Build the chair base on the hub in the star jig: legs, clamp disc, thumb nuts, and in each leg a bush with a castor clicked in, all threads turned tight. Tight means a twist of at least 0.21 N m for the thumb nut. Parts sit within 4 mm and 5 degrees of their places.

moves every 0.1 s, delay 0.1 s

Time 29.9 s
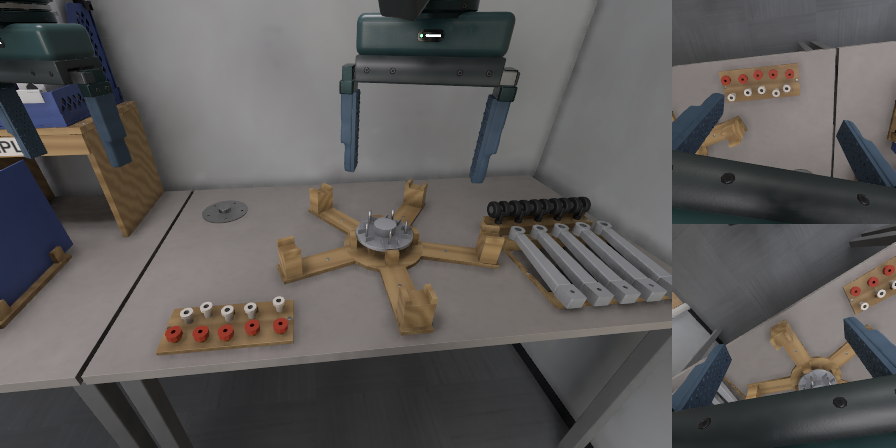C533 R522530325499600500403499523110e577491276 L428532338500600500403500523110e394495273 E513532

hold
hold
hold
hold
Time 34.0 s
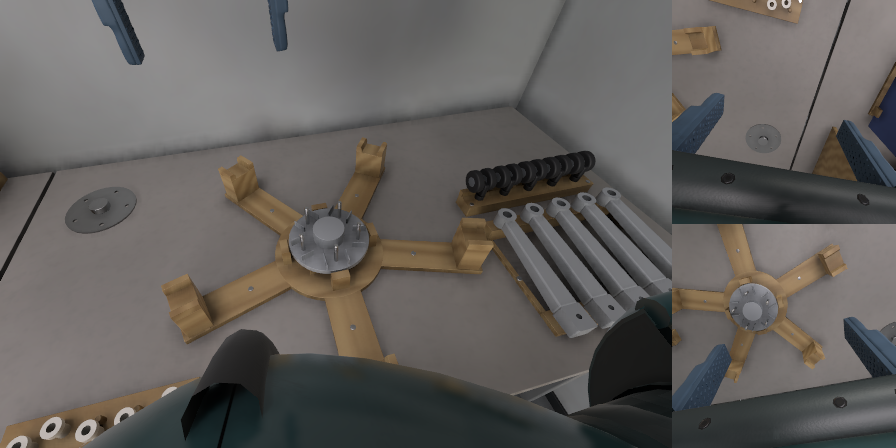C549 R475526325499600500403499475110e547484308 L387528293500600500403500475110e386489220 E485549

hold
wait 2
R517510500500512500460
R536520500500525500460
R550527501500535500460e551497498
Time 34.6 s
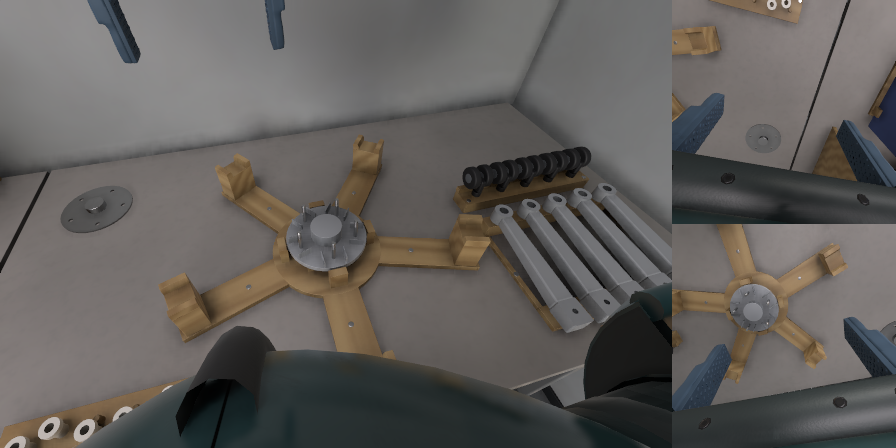C549 R477528325500600500402500480106e550484309 L386528293500600500403500475110e386489220 E485549

R555529501500539500460e554497493
R556531500500540500462e554500490
R556531500499540500500e552503489
R556531500499541500500e549506487
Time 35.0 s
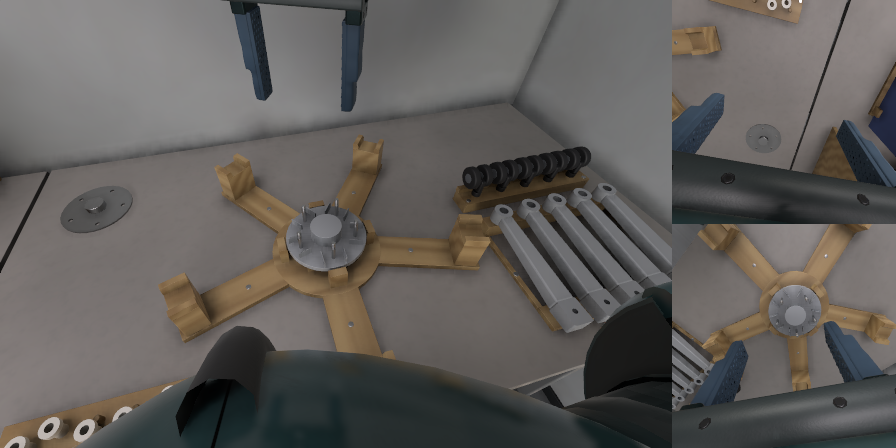C549 R498540326499600500405499532070e571483307 L386528293500600500403500475110e386489220 E485549

R556531500499541499500e548510486
R556531500500540499500e551525492
R556531500500540499500e554537495
R555531501500540500500e553545493
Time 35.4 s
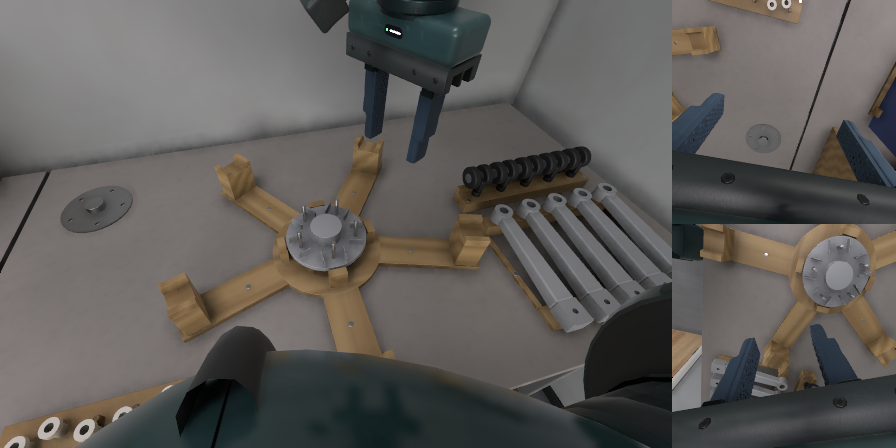C549 R522553326499600500439500579050e593489302 L386528293500600500403500475110e386489220 E485549

R555531501500541500500e552550488
R555531500500540499500e548554483
R556531499500541499500e545555475
R556531497500541499500e540557468
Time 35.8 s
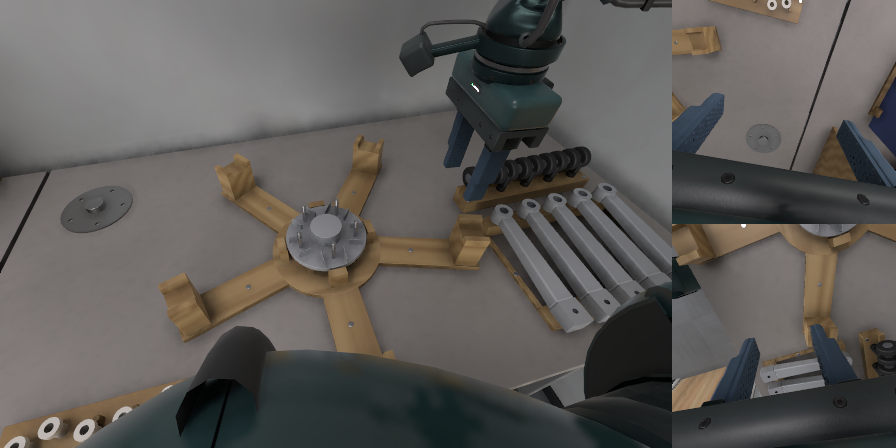C549 R544566326499600500492500600050e614509297 L386528293500600500403500475110e386489220 E485549

R555530496500540499500
R555531494500540499500
R556531493500541499500
R555531491499540499500
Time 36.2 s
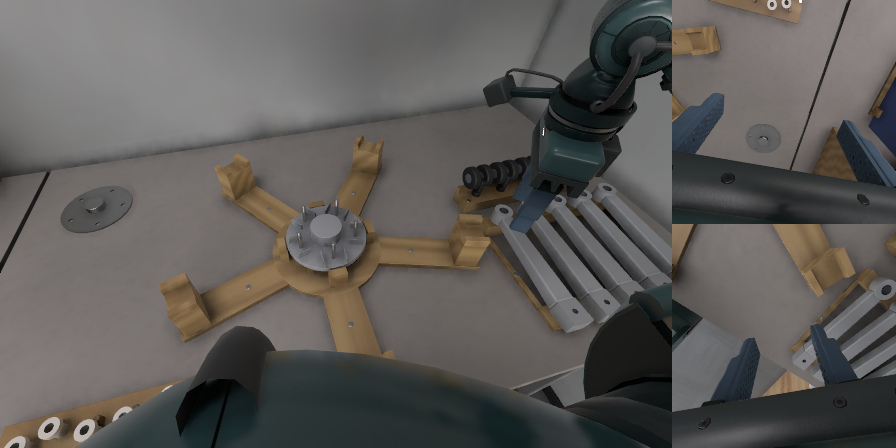C549 R568579324499600500548501588050e629533281 L386528293500600500403500475110e386489220 E485549

R554533490499539499500e510535448
R549538490500535499500e505525451
R543544491500531499500e501520458
R531549494500523500500e499514470
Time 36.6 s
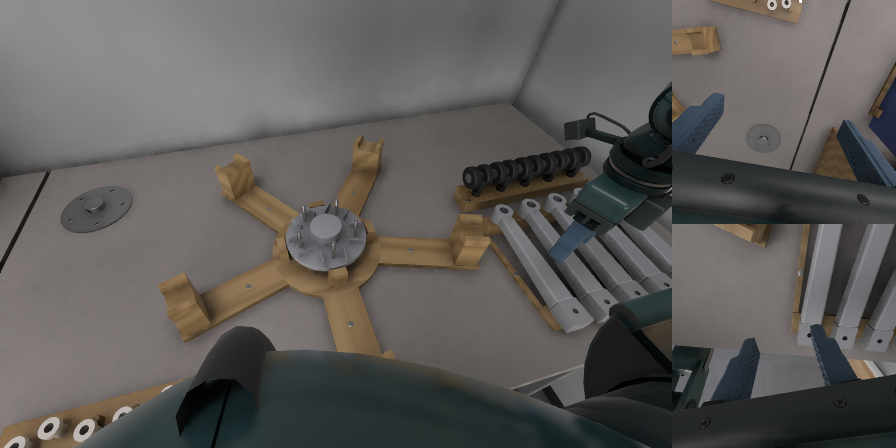C549 R589593320499600499587501549050e634548260 L386528293500600500403500475110e386489220 E485549

R521551497500515500500e500502483
R511543498500507499500e502491495
R505531499500503499500e502489503
R501516500e502491503
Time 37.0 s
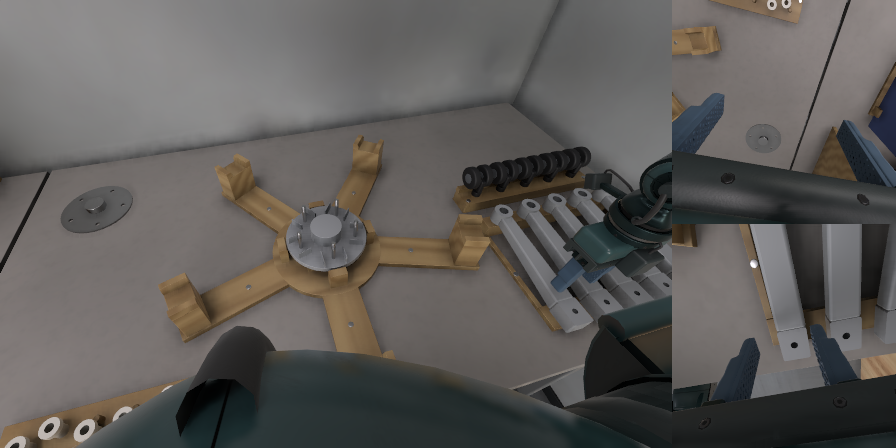C549 R599614318499600499596501526050e634550252 L386528293500600500403500475110e386489220 E485549

Re501496501
hold
hold
R501507502
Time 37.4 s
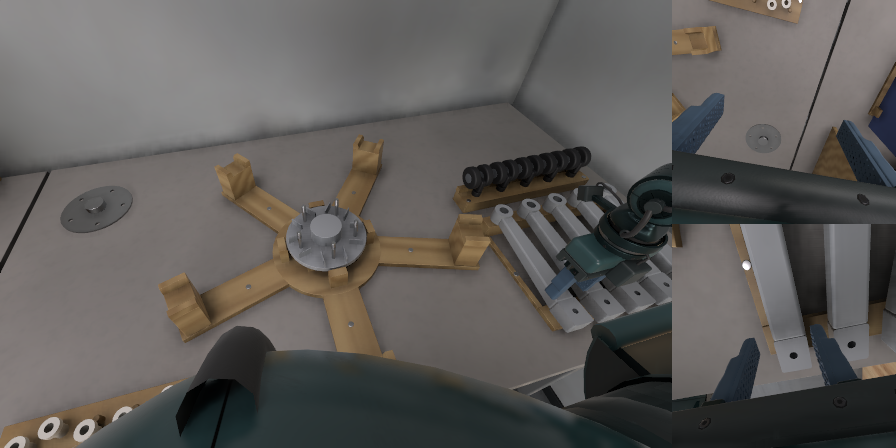C549 R600618318500600499597501525050e634548253 L386528293500600500403500475110e386489220 E485549

R502514503501500500500e501491507
R503519503e501487511
R501518501e500488513
R500516500e500492510
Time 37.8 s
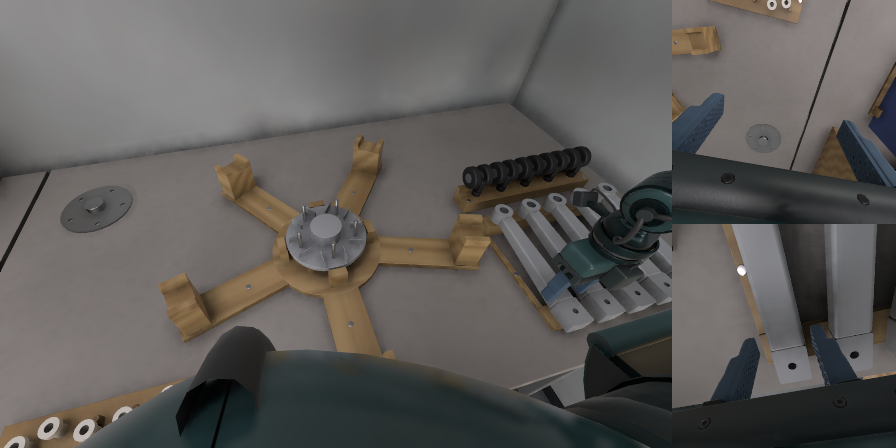C549 R600622319500600500597500525050e634545256 L386528293500600500403500475110e386489220 E485549

R500513500e500494508
R500508500e500496505
R500503500e500496503
Re500498501
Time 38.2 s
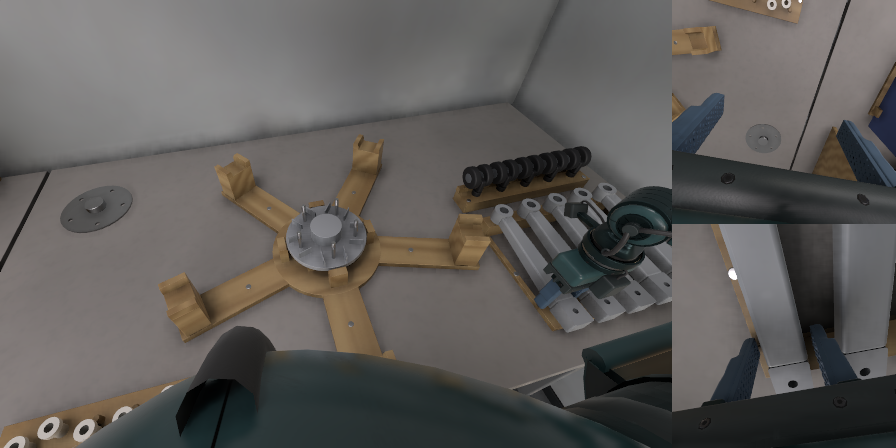C549 R600628319500600500597500525050e634542259 L386528293500600500403500475110e386489220 E485549

hold
hold
R500500500500500500473
hold
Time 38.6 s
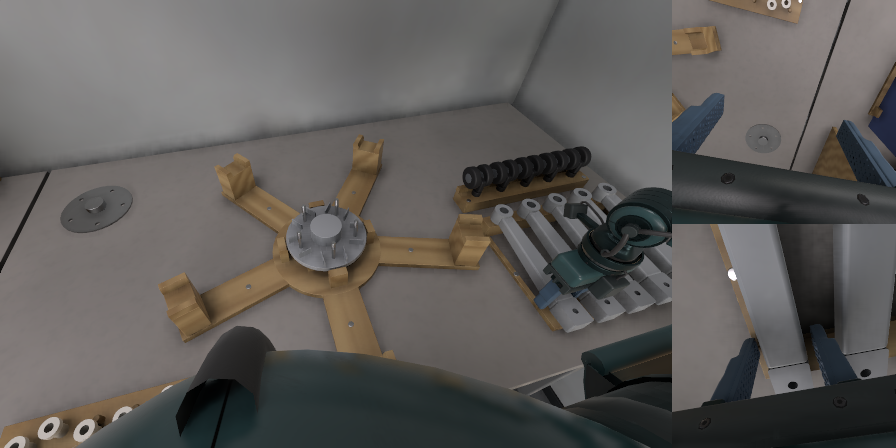C549 R600628319500600500597500525050e634542260 L386528293500600500403500475110e386489220 E485549

hold
hold
hold
hold
R500486500
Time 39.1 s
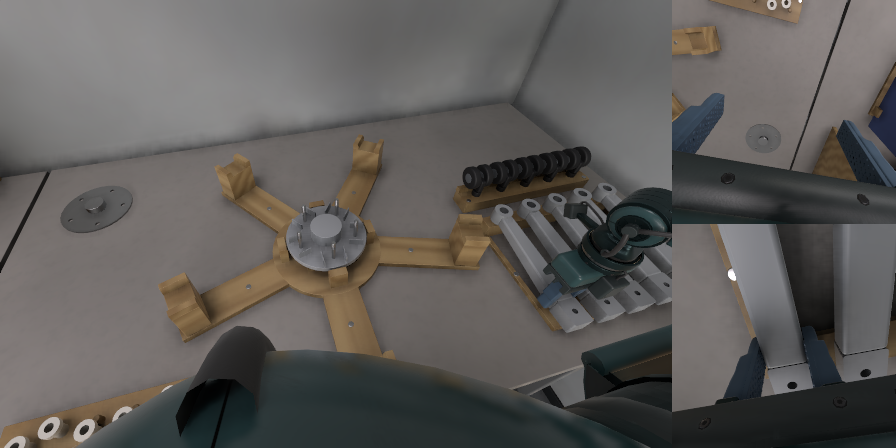C549 R601628319500600500597500525035e634542260 L386528293500600500403500475110e386489220 E485549

R500471500
R499454501500500500500
R495445502e500505488
R480449508500497500500
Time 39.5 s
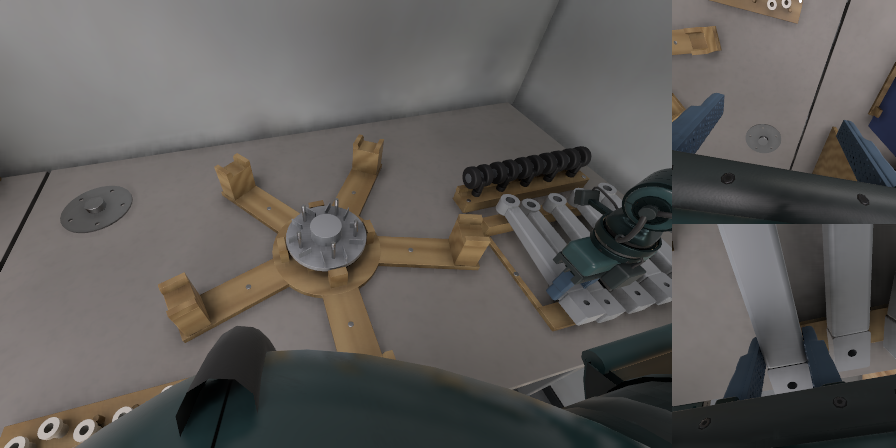C549 R600618319500600500597500525035e635542255 L386528293500600500403500475110e386489220 E485549

R464461514500494500500
R451480518500492500500
R444492521501492500500
R441499521501491501500
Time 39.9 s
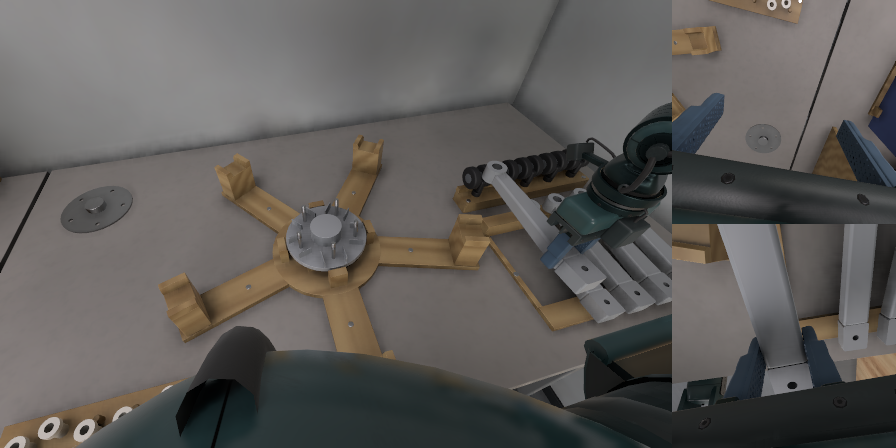C549 R588602324500600499595500532035e634541265 L386528293500600500403500475110e386489220 E485549

R441500521501491501500
R442500521500491501500
R442499522501491501500e464486558
R441499522501491501500
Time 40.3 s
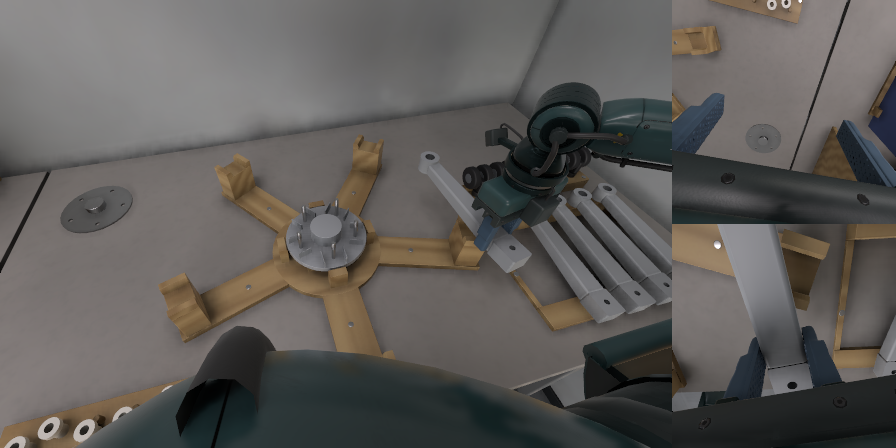C549 R563602333500600499590500544035e625536291 L386528293500600500403500475110e386489220 E485549

R442499522501492500500
R442499522501492501500
R441499522501491501500
R441499522501491501500
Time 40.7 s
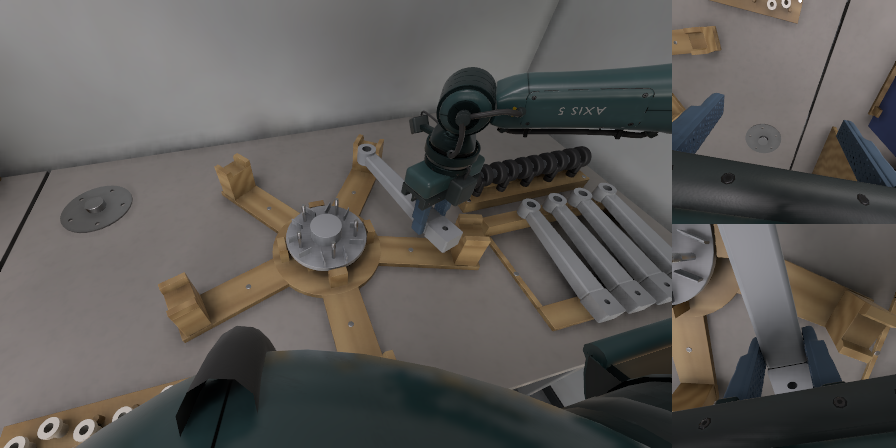C549 R539601341500600499584500554035e606531312 L386528293500600500403500475110e386489220 E485549

R441500522501491501500
R442499522501491501500
R442499522501491501500e443500520
R443499522501491501500e442499515
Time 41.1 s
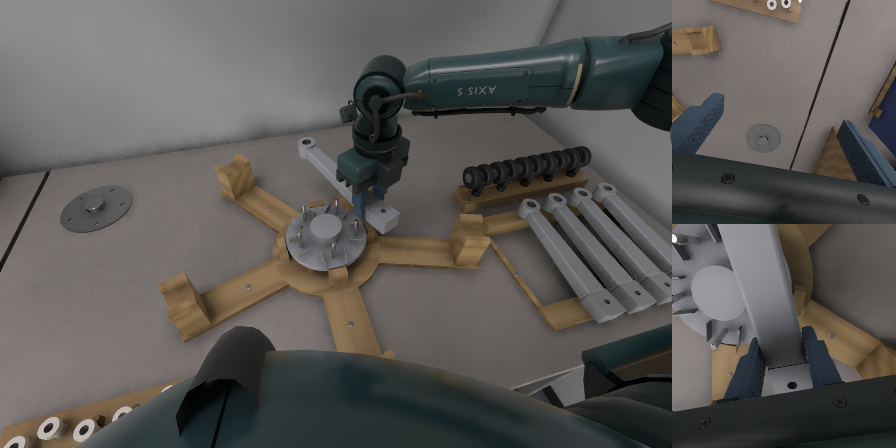C549 R514601350500600499576501565035e583532325 L386528293500600500403500475110e386489220 E485549

R443499523502491501500e440503511
R444499522502491501500
R450500520501492501500
R465505515501495501500
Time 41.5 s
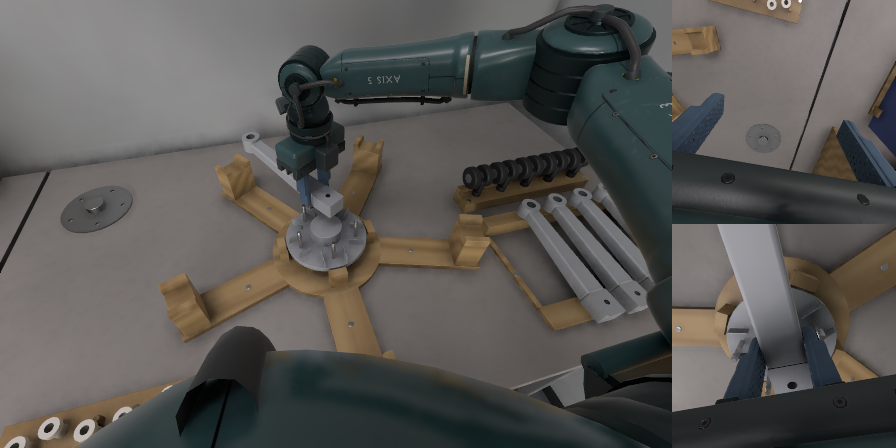C549 R490602359500600500567501574035e559533330 L386528293500600500403500475110e386489220 E485549

R482510508501497500500
R496508505
R500503502
R501499501501500501500
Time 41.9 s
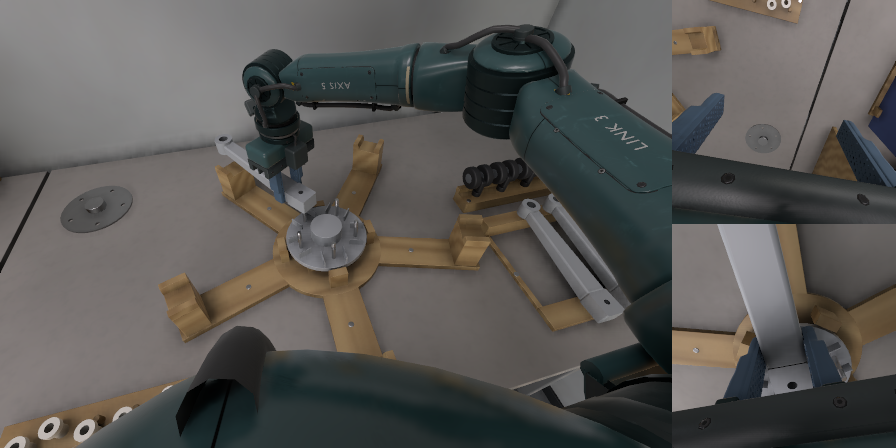C549 R480605362500600500563500578035e547537329 L386528293500600500403500475110e386489220 E485549

hold
hold
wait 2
R500500500
R501502500
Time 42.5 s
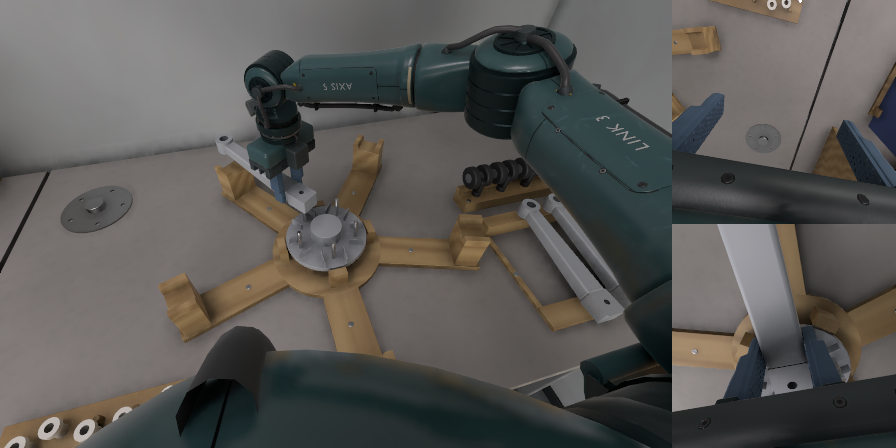C549 R480605363499600500563500578035e547537329 L386528293500600500403500475110e386489220 E485549

R501503500
R500503500
R500503500
R500504500
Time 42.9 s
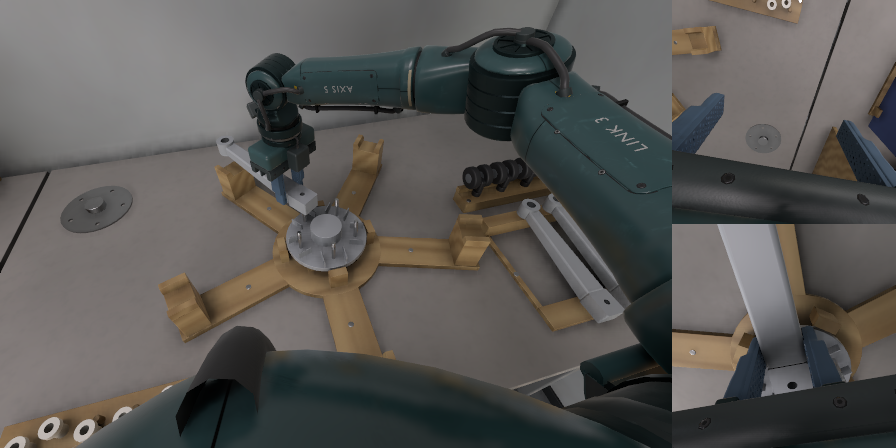C549 R481606363499600500563500578035e547537329 L386528293500600500403500475110e386489220 E485549

R500505500
R499505501
R499505500
R500505500
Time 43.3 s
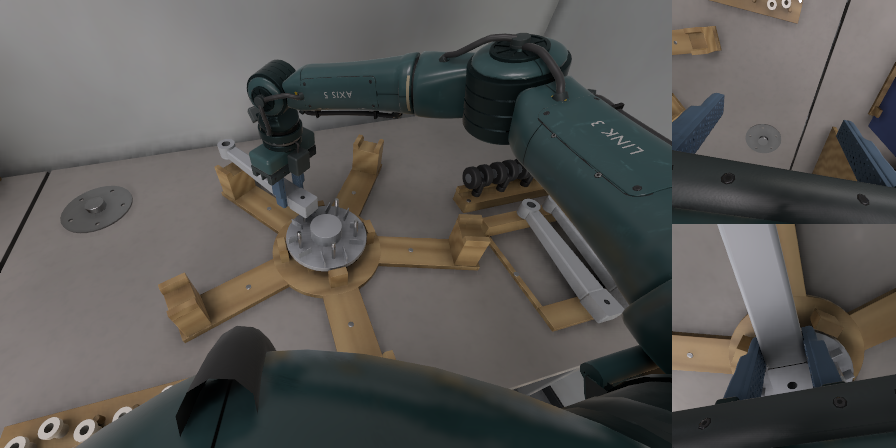C549 R481608363499600500563500578035e547538329 L386528293500600500403500475110e386489220 E485549

R500505500
R500505500
R500505500
R500505500
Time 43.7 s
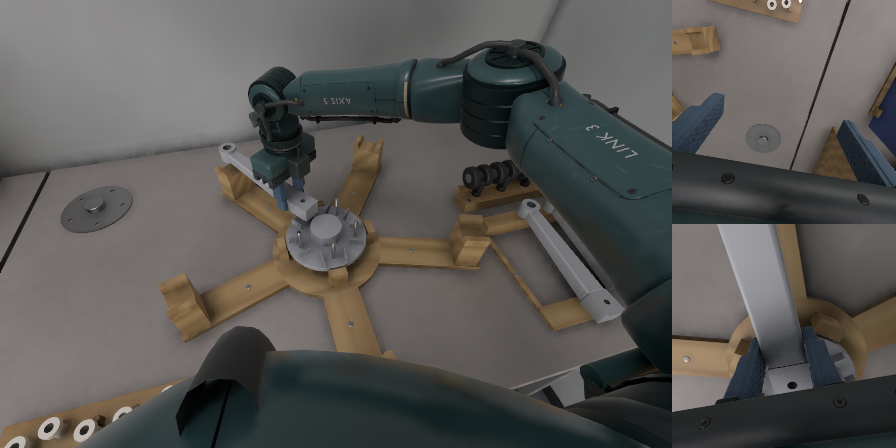C549 R481611363499600500563500578035e547540329 L386528293500600500403500475110e386489220 E485549

R500505500
R499505499
R499505500
R500505500
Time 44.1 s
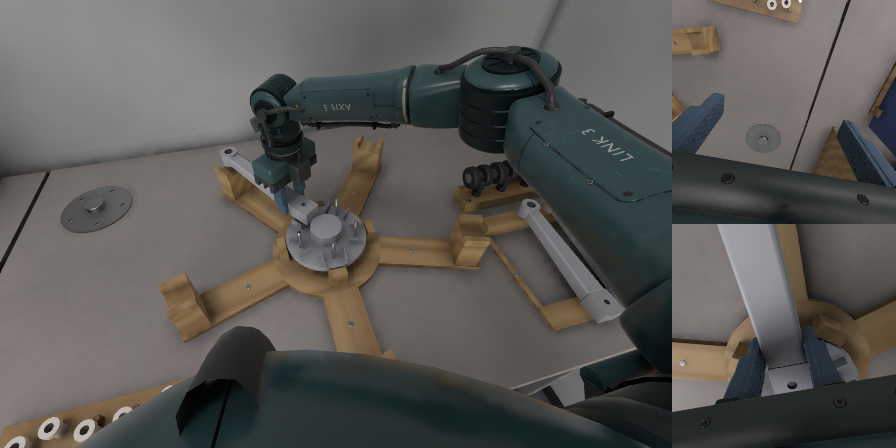C549 R481613363499600500563500578035e546541329 L386528293500600500403500475110e386489220 E485549

R500505500
R500505500
R500505500
R500505500
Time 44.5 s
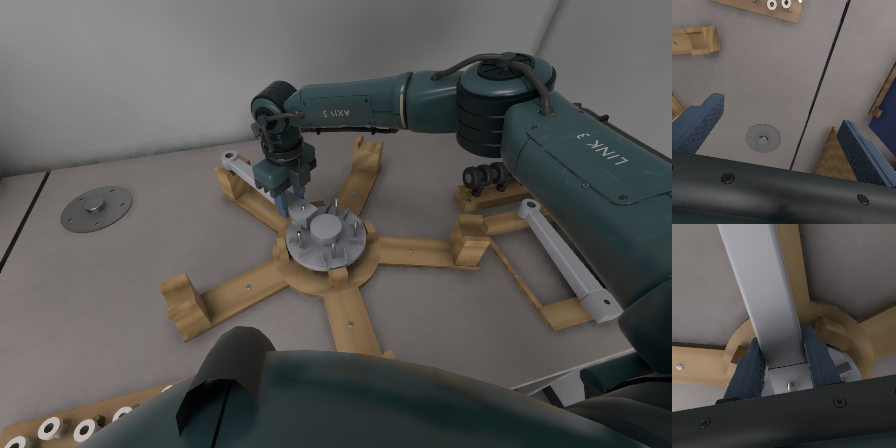C549 R481616363499600500563500578035e546542329 L386528293500600500403500475110e386489220 E485549

R500505500
R500504500
hold
hold
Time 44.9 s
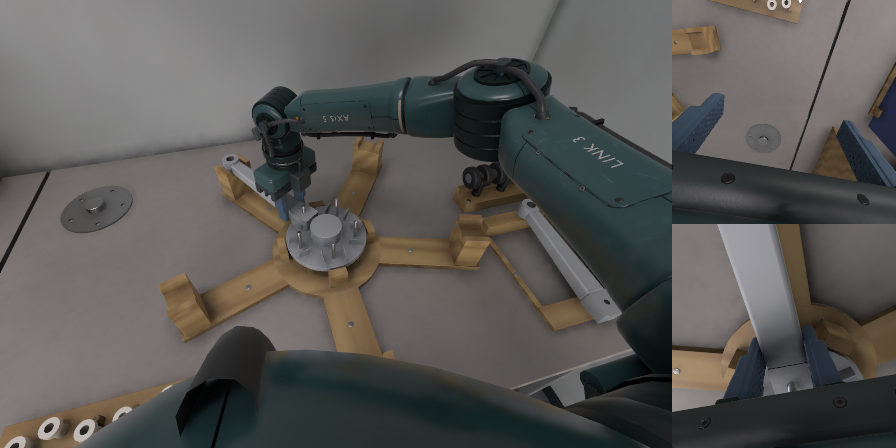C549 R481617363499600500563500578035e546543329 L386528293500600500403500475110e386489220 E485549

R500499500
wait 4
R500500500500500500513
hold
hold
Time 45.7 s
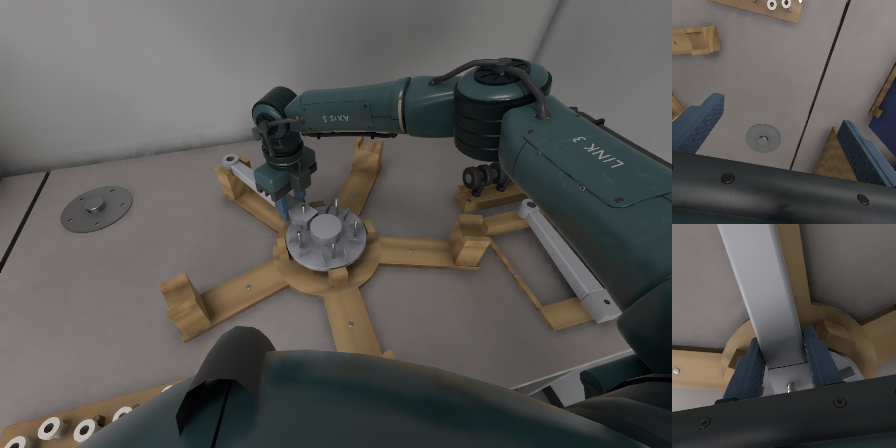C549 R481617363499600500563500578040e546543329 L386528293500600500403500475110e386489220 E485549

hold
R500494500
R500482500
R506471499500501500500
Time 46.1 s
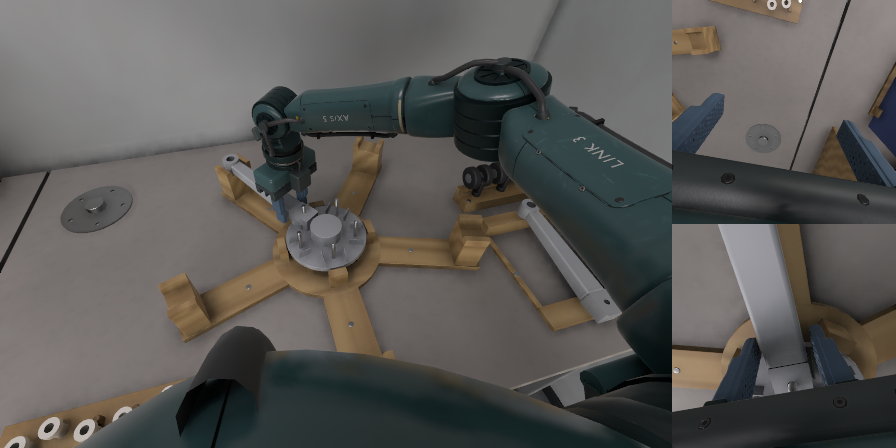C549 R481617363499600500563500578048e546543329 L386528293500600500403500475110e386489220 E485549

R518465495500502500503
R533471490500504500500
R547485486500507500500
R557497483499508500500
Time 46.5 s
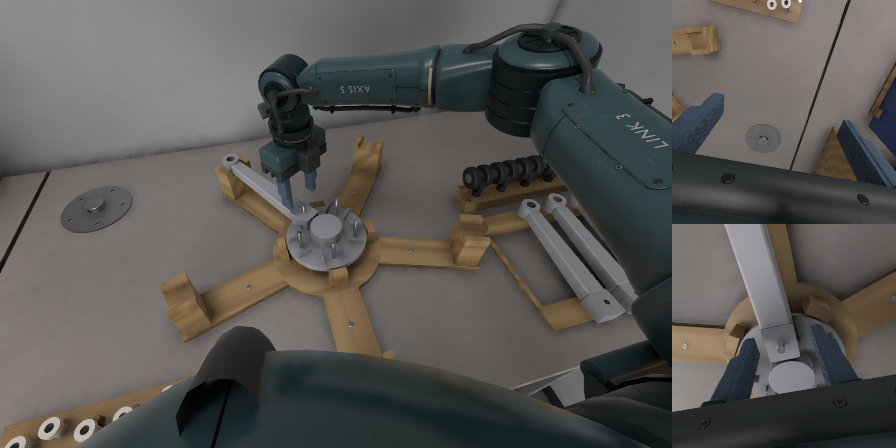C549 R488604361499600501565500576051e556535330 L386528293500600500403500475110e386489220 E485549

R559500483499508500500
R560500482499508500500
R559501482499508500500
R559501482499508499500
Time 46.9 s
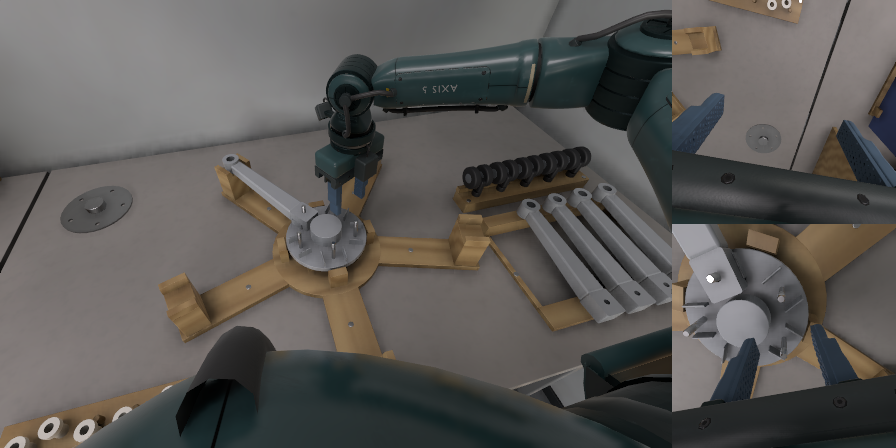C549 R511603354499600501574500568051e581533326 L386528293500600500403500475110e386489220 E485549

R559501483500508499500e550496473
R560500482500508499500
R560500482500508500500
R559500483499508500500
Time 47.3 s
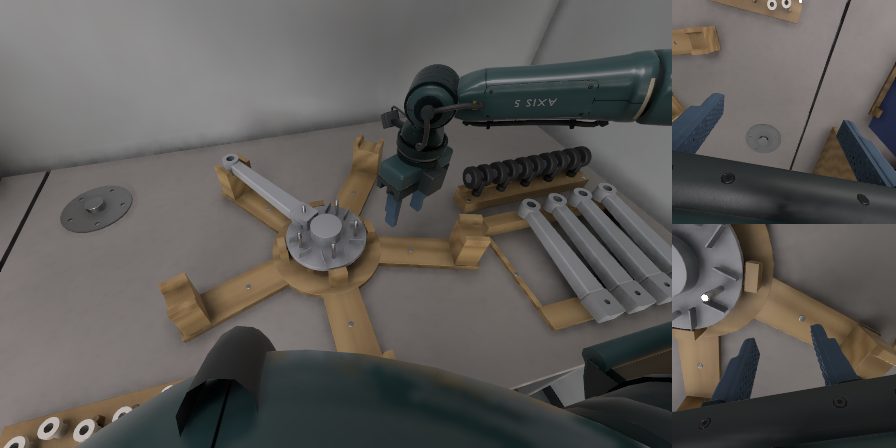C549 R536603347499600501581500559051e603532315 L386528293500600500403500475110e386489220 E485549

R558501483499508499500
R558500483499508499500
R558500483500508499500
R558500483500507499500
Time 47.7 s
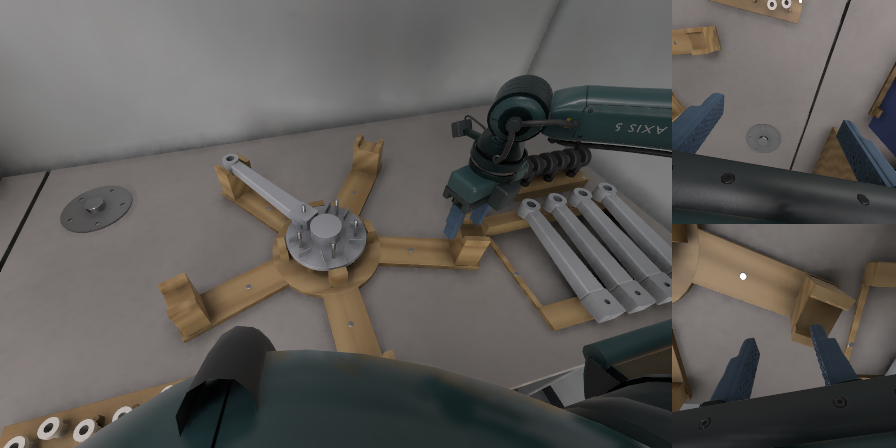C549 R561603339499600500587500549051e621535296 L386528293500600500403500475110e386489220 E485549

R558500483500507500500
R559500483499508500500
R559500483499508499500
R558501483500508499500
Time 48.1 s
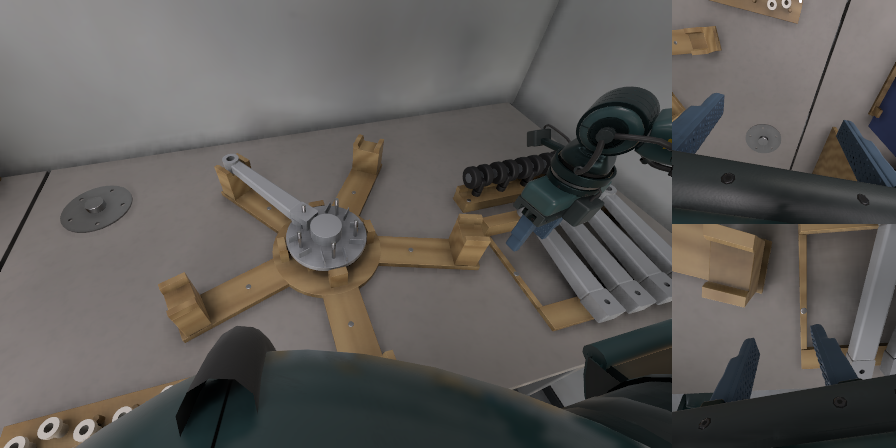C549 R585603332499600500592501539051e632539273 L386528293500600500403500475110e386489220 E485549

R558503483500508499500e505511454
R553512484500507499500
R541525488500506500500
R527532493
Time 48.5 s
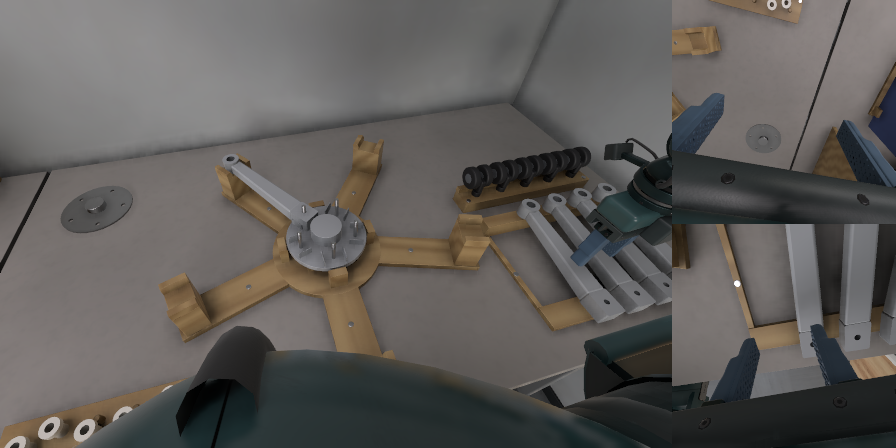C549 R609605325500600500596500529051e635543255 L386528293500600500403500475110e386489220 E485549

R513530497
R503520499
hold
R500501500500501500500
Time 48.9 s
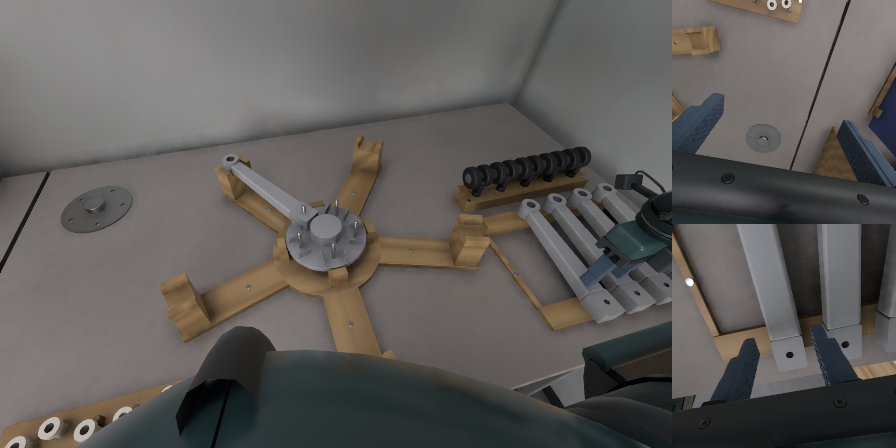C549 R616617323500600500597500526051e635542253 L386528293500600500403500475110e386489220 E485549

hold
hold
hold
R500508501
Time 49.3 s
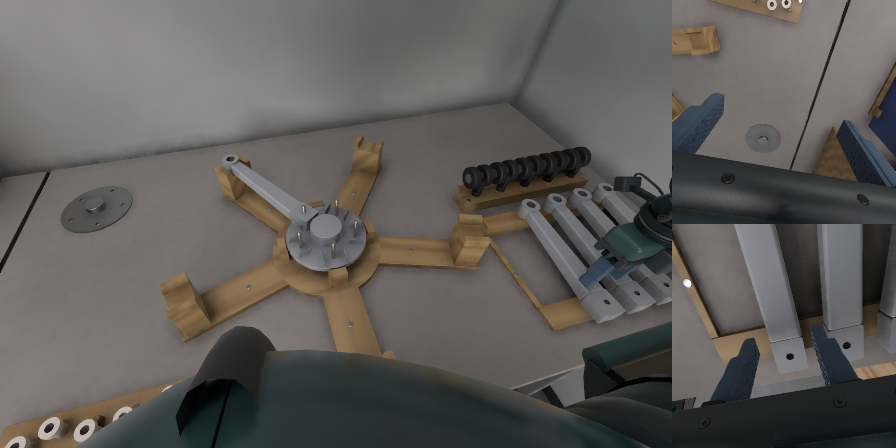C549 R616617323500600500597500525051e635542253 L386528293500600500403500475110e386489220 E485549

R500516501500500499500e500501505
R500520500e500501506
R499519500e500500506
R500517500e500499506
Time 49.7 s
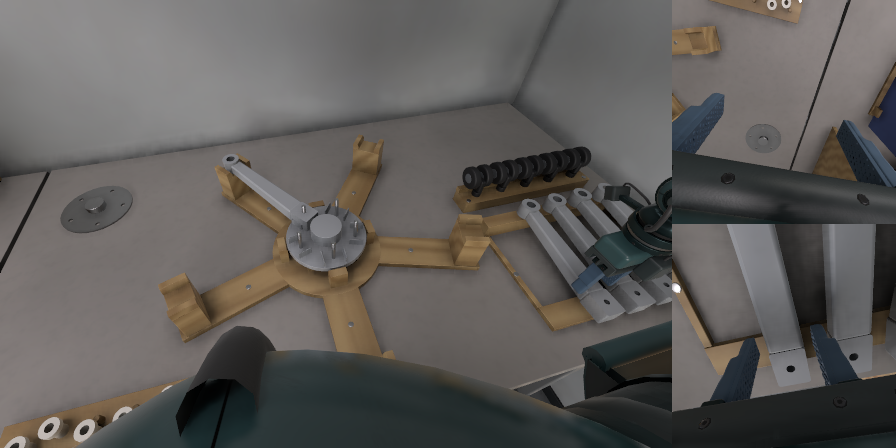C549 R616623323501600500597499525051e635542255 L386528293500600500403500475110e386489220 E485549

R500514500
R500509500
hold
hold
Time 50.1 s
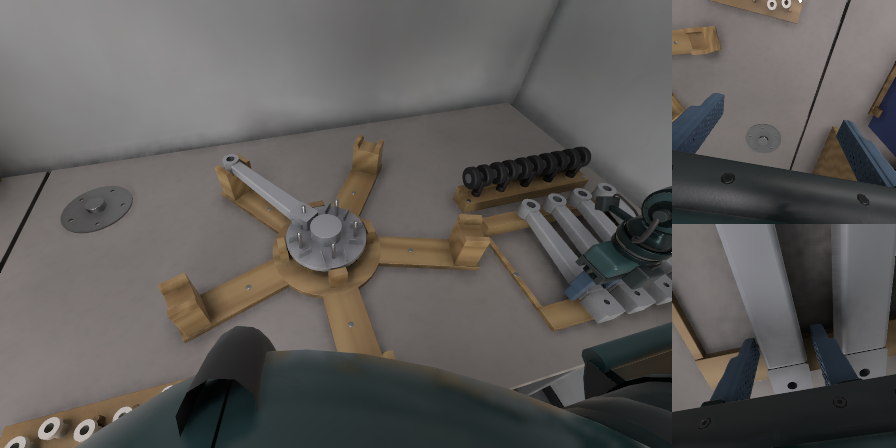C549 R616628323501600500597499525051e635542257 L386528293500600500403500475110e386489220 E485549

R500500500500500500473
hold
hold
hold
hold
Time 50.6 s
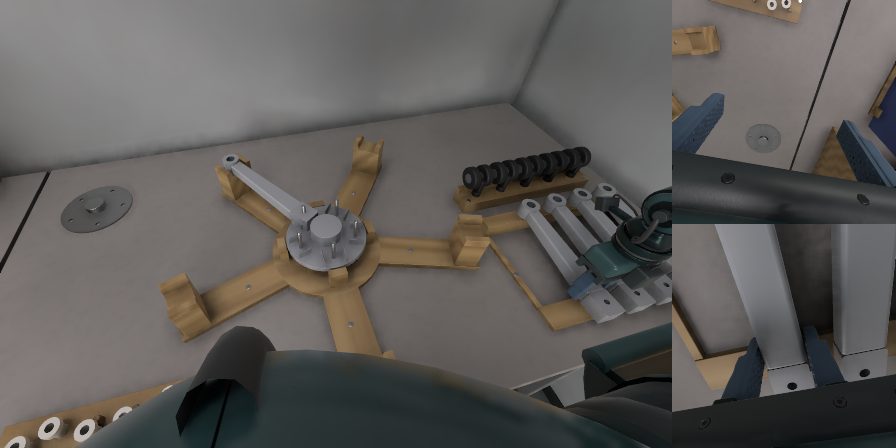C549 R616628323501600500597499525036e635542257 L386528293500600500403500475110e386489220 E485549

hold
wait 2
R500486500
R500469500
R498452502
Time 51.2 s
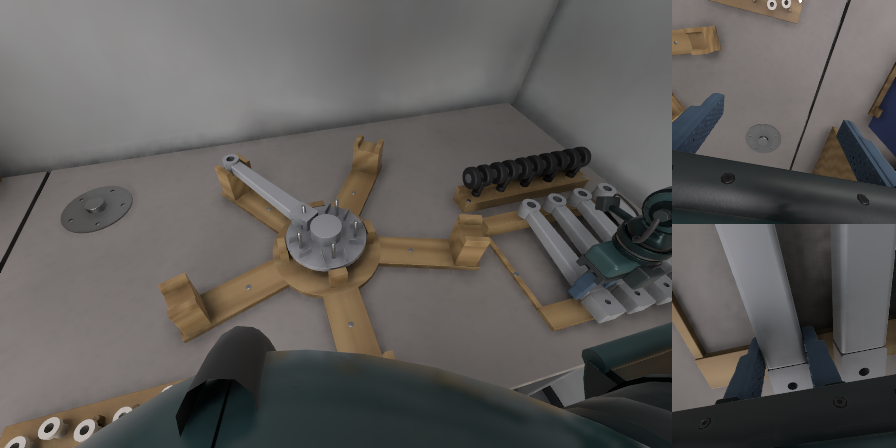C549 R616627323501600500597499525035e635542257 L386528293500600500403500475110e386489220 E485549

R494443503500501500500e500504489
R479449509500504500500e500503504
R462464517500507500500e500498523
R448481523500508500500e498491541
